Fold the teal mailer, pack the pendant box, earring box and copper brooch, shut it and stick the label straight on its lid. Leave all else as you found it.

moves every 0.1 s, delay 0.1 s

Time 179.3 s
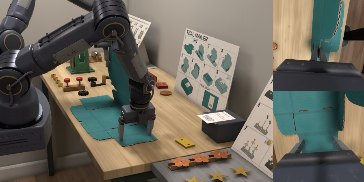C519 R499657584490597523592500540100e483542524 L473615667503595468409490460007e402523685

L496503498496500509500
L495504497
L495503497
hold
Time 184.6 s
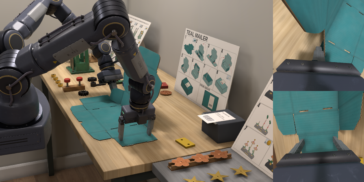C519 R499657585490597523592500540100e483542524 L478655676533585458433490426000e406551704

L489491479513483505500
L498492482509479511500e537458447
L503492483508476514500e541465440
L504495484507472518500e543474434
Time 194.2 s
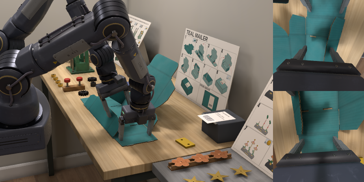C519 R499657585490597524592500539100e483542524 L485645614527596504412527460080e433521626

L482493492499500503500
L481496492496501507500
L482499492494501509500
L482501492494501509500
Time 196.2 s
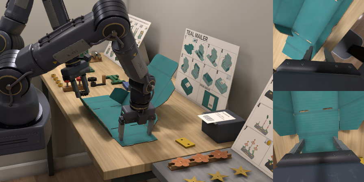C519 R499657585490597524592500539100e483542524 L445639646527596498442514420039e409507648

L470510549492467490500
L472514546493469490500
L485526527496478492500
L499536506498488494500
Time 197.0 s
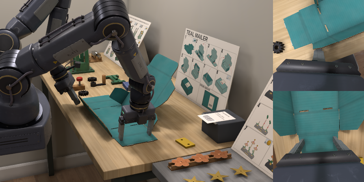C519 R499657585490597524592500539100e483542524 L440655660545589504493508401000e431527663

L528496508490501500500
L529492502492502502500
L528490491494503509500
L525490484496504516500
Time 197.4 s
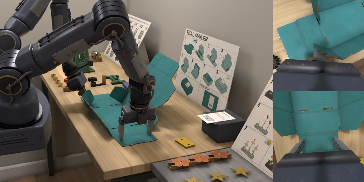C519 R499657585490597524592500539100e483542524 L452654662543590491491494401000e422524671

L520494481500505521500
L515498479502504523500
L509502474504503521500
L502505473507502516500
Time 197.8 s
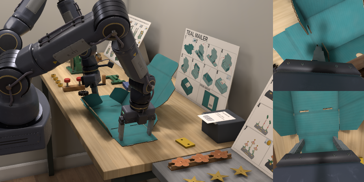C519 R499657585490597524592500539100e483542524 L460652653513599489488491401000e418524675

L497507476508501510500
L494507481507500504500
L494505487
L495503491501500501500
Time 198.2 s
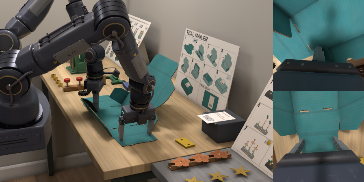C519 R499657585490597524592500539100e483542524 L459655644500600500488500401000e429525663

L497501496
L500500500499500500500
L504497508497500499500
L507493517495500497500
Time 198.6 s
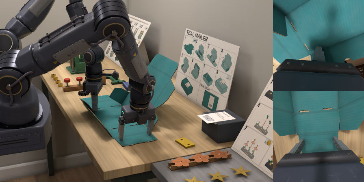C519 R499657585490597524592500539100e483542524 L458655643500600499488499401000e431526661

L504491526492499490500
L500491530491499484500
L496492533497500486500
L496492534505501493500
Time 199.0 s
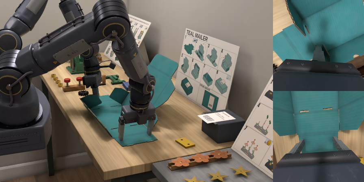C519 R499657585490597524592500539100e483542524 L460651655516598489488491401000e419525674

L499489532508507502500
L503486527507512508500
L502490517504509507500
hold
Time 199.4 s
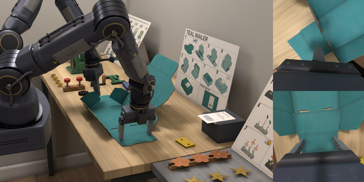C519 R499657585490597524592500539100e483542524 L460647668512599496476499403000e411523679

hold
hold
L500499499
hold
L502496500501505501540
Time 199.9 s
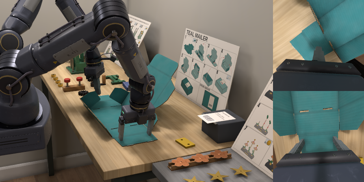C519 R499657585490597524592500539100e483542524 L460646668510599497475499403000e411523679

L505490501502515502540
L507485501502521503540
L508483502502523504540
L507485500502523504540
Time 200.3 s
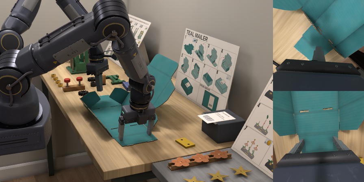C519 R499657585490597524592500539100e483542524 L462642669506600497454500411006e409523681

L508487497501523504540
L508489494500521505540
L508489494500522505540
L507491492500520504540
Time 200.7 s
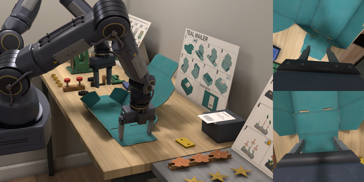C519 R499657585490597524592500539100e483542524 L465636668499600497427497431064e410524682

L507494488498518504537
L507497485497516504500
L507497484497516505500
L505502487498512504500
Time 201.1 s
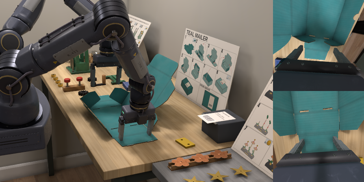C519 R499657585490597524592500539100e483542524 L468634663492600496412491454108e413527682

L502510493498506504500
L498513498500501501500
L494511498501499497500
L493511498503500493500
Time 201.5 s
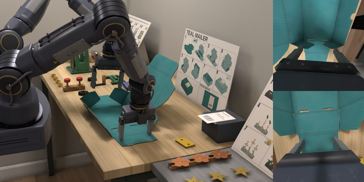C519 R499657585490597524592500539100e483542524 L469637660489599496409488461107e418530682

L495513499504500491500
L497511499503499493500
L498509499
L497509498500500500500
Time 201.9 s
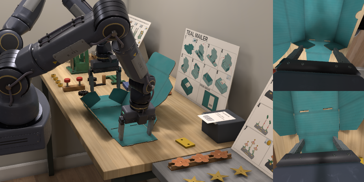C519 R499657585490597524592500539100e483542524 L468638660501600501408501461107e415526680

hold
L497508499
hold
L498509499500499499460
L498511499500499499460
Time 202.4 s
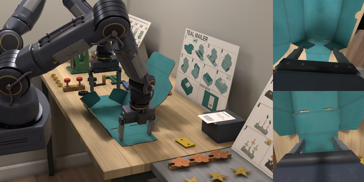C519 R499657585490597524592500539100e483542524 L468638660500600500408500461107e415527681

L497513499500499499460
L497514499500500499460
L497513499500500500460
L498511499500500501461
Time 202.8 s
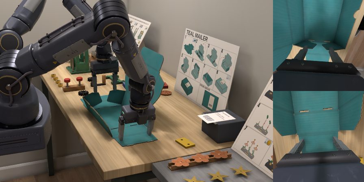C519 R499657585490597524592500539100e483542524 L468640660501600500408501461067e415527681

L498508499
hold
L499502499
hold
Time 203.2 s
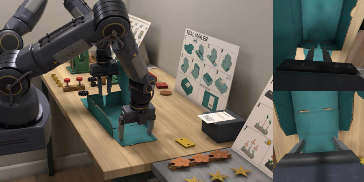C519 R499657585490597524592500539100e483542524 L467643659500600500408500461028e417528681

L499503499e501503503
L499505499e502504504
L499508500
L498512500
L498513499
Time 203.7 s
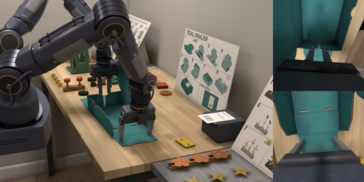C519 R499657585490597524592500539100e483542524 L467643659500600500408500461026e417529682

hold
hold
R496502498500498500460
R499489499501501500460
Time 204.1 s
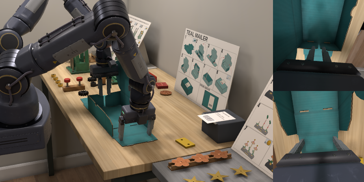C519 R499657585490597524592500539100e483542524 L468643659501600500408501461024e418529682

R512480503507509502460
R526477507513516503460
R537487511516518504460
R541498518515515504460
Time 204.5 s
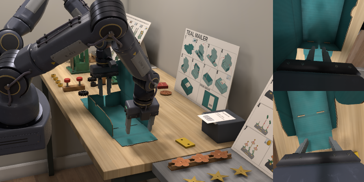C519 R504651586491594534596500527064e481541517 L468643659500600500408501461024e417529682

R541506522513511503460
R537508523511507501460 L498511500
R522506515506504500460
R507502505502501500467
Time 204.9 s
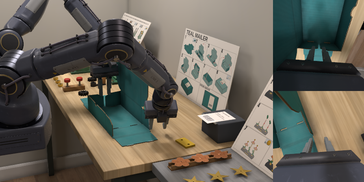C519 R522652594494585553599501510033e487556513 L468643659500600500408500461024e417529682

R500500501500500499500
hold
hold
hold
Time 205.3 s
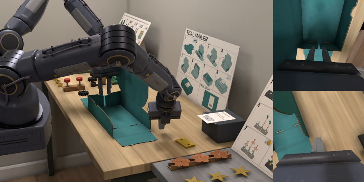C519 R523653595495584554600500509000e488557513 L468643659500600500408500461024e417529682

hold
hold
R500500501
hold
R499500501
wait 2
R493503513500497500500
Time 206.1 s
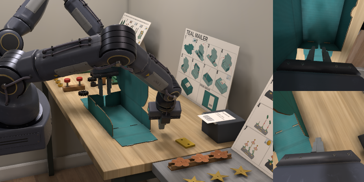C519 R524653595495584554600500509000e488557514 L468643659500600500408500461024e417529682

R486507524500494500500
R483506525500495500500
R483503519
R482501507500503500500
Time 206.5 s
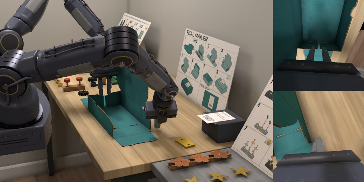C519 R519655603492584554599500515000e490559519 L468644659500600500408500461024e417529682

R481501495500507500500
R479500491500511500500
R477500492500513500500
R475500497499513500500
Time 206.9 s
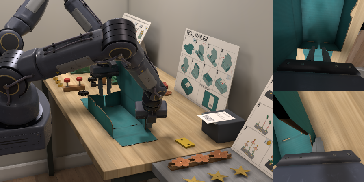C519 R511655603497584554600500505000e488553519 L468644659500600500408500461024e417529682

R474501501497515501500
R478501507495520501500
R481501512494525502500
R485500514494528502500
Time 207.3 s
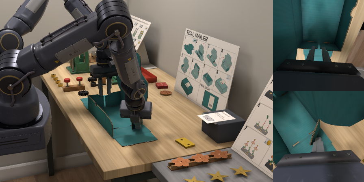C519 R501656603509586550598501481000e483540532 L468644659500600500408500461024e417529682

R488500515493531503500
R491499517493533504500
R494499518494534504500
R497499520495535504500
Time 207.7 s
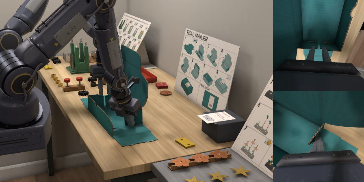C519 R496656609525591534580501440000e469529566 L468644659500600500408500461024e418529682

R499500521497534502500
R501500520499527500500
R503500518500515500500
R505500515
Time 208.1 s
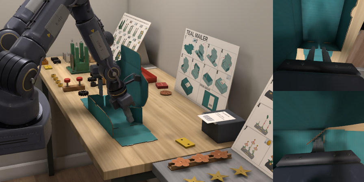C519 R496656617534593516543499410000e445531593 L468644659500600500408500461024e418529682

R506500509
R504500506
hold
R498500497
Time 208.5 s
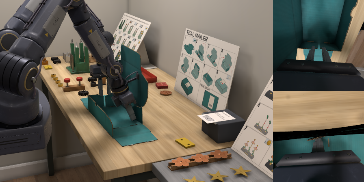C519 R498656622534593514539500408000e442534597 L468643659500600500408500461024e417529682

R493500489501498500500
R492500480501490500500
R495501475501473499500
R499500471501462498500
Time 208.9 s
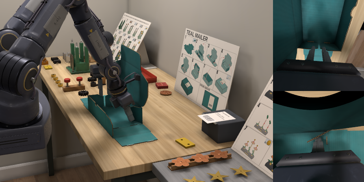C519 R496656618533593517545500411000e446531592 L468643659501600500408501461024e417529682

R503497463500478501500
R503495455497501506500
R493496453496515510500
R483497453496520511500
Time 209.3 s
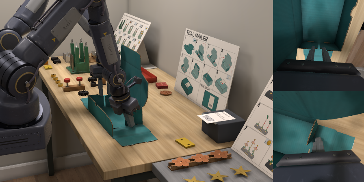C519 R496655602525594525569501427000e464526569 L468644659500600500408500461024e417529682

R476498456497521511500
R471498459499519510500
R465499467502513507500
R461500479505506503500
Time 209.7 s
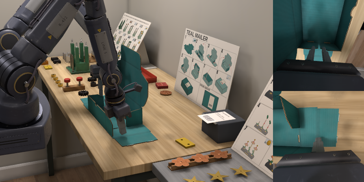C519 R487654583515598516544507411000e463521561 L468644659500600500408500461024e417529682

R468503499504502501500
R478505514503500500500
R489504514e499504513
hold
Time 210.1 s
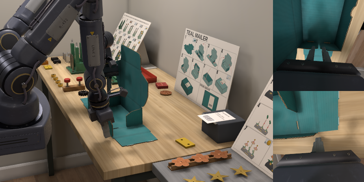C519 R474655581514597521539514409000e465521555 L468643659500600500408501461024e417529682

hold
hold
hold
R500500511
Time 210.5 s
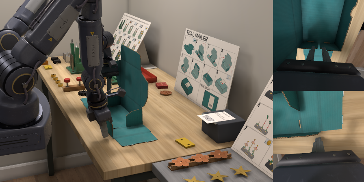C519 R473655582514597521539514409000e464521556 L468643659500600500408501461024e417529682

R502500521501500501500
R510500520505500503500
R519500513509500504500
R523500512509500503500
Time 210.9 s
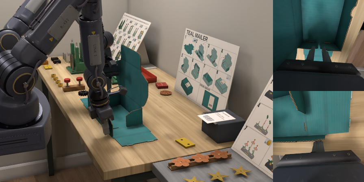C519 R475655589512596524539517410000e465523558 L468644659501600500408501461024e417529682

R521500518506500503500
R514500526500499504500
R507501530494498505500
R499501530489498506500
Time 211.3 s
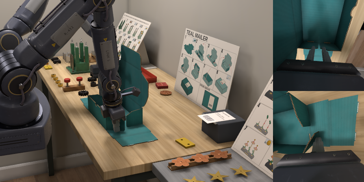C519 R483656596506595531538527411000e471526553 L468643659500600500408501461024e417529682

R494500526486498506500
R488499522485499504500
R482499519486499501500
R480500513489500498500
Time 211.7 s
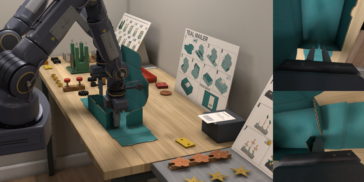C519 R481656607497599513539513409000e459527577 L468644659500600500408500461024e417529682

R481500508492500497500
R486500503496500498500
R490500500
hold
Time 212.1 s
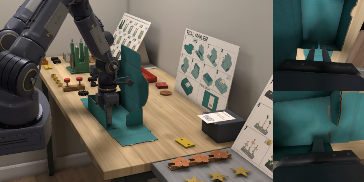C519 R473656612500600500539500408000e446527589 L468644659500600500408501461024e417529682

R499500499
R508500497502500502500
R518500494505500502500
R524500486512500502500
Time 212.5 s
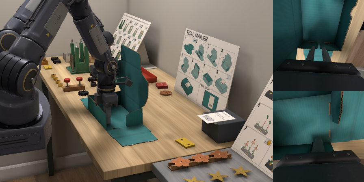C519 R474656611499600501539501408000e447527588 L468643659500600500408500461024e417529682

R524499477516500500500
R525497463511501494500
R526495453503502489500
R528494450496501493500
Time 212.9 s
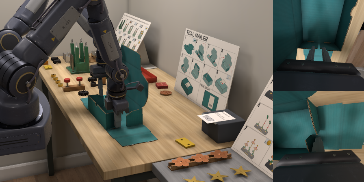C519 R484656602501598518539516409000e463526569 L468644659500600500408500461024e417529682

R531495451492500500500
R533496453490499504500
R532497455489499505500
R525505464491500504500
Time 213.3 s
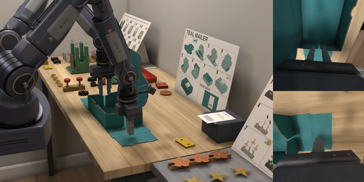C519 R497653581505599509539507408000e466524560 L468644659500600500408500461024e417529682

R516513477495500503500
R508511489
R502504497499500500500
hold
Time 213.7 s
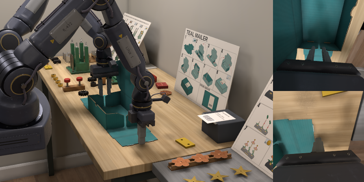C519 R505657569500600501540501408000e471529559 L468644659500600500408500461024e417529682

hold
R499503500
R499506501
R499505503
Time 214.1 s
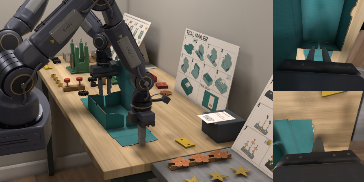C519 R505657569500600500539500408000e471529559 L468644659500600500408500461024e417529682

R498502505
R497502506
R497502505
R497501504
